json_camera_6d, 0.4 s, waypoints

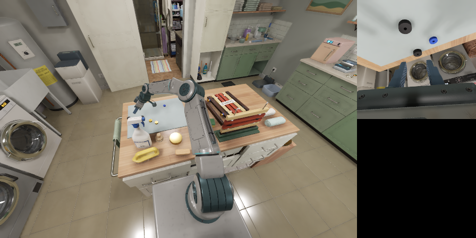R -322 -67 900, -59 55 59, -8 68 -73, 40. Base. Head -14 48. Camera 726, 0 -67 -74
{"arm": {"position": [-0.322, -0.067, 0.900], "rotation": [0.803, 0.477, 0.358, -0.081, 0.683, -0.726], "gripper": 0.040}, "base": [0.000, 0.000, 0.000], "head": [-0.245, 0.838]}

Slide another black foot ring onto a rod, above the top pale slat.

{"arm": {"position": [-0.388, -0.046, 0.921], "rotation": [0.793, 0.318, 0.519, 0.144, 0.731, -0.667], "gripper": 0.040}, "base": [0.000, 0.000, 0.000], "head": [-0.245, 0.838]}
